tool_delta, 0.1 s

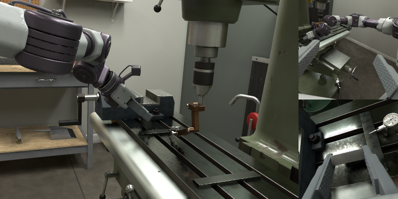R 6 263 882, 69 64 34, 38 7 -92, 49. L -586 -42 966, 76 15 -63, -64 2 -77, 104. Camera 306, 2 24 97, 100 -7 0

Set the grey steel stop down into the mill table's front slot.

R499499499500497500485 L500501500500500500500
